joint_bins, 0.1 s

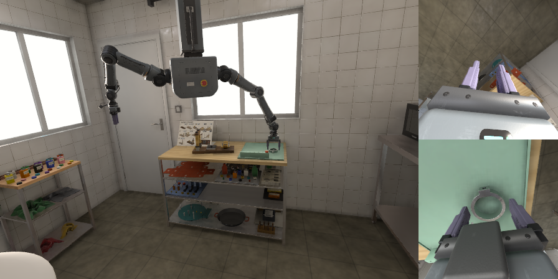R joints 23 64 -116 42 0 25 134, 128 -714 40, 0 0 -100, -55 -84 0, 91. L joints 32 126 -71 117 -47 12 2, 169 619 416, 0 0 -100, 100 0 0, 40. Torso joints 766. Base. Camera -1606 239 655, 95 -19 -25, -21 -97 -7

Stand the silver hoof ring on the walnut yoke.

124 123 130 119 129 131 130 247 128 128 128 128 128 128 128 109 128 128 128 128
